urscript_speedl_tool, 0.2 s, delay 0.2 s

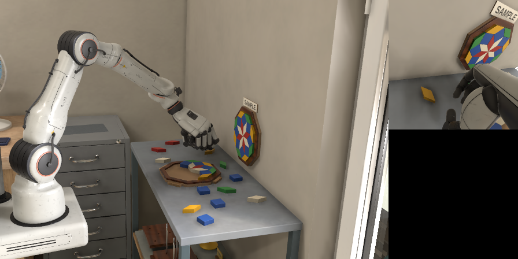R 41 582 1685, 10 97 24, 92 1 -40, 16, tips 24 40 154, 24 93 156, 9 62 105, -14 57 93, -30 56 84. Base. Camera 618, 1 28 96, 100 -3 0

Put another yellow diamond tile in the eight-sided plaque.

speedl(in_tool([0.125, 0.003, 0.040, 0.04, -0.11, -0.10]), a=5)
rq_move(226)
set_thumb([0.000, 0.000, 0.000])
set_index([0.000, 0.000, 0.000])
set_middle([0.000, 0.000, 0.000])
set_ring([0.000, 0.000, 0.000])
set_little([0.000, 0.000, 0.000])
set_base([0.000, 0.000, 0.00])
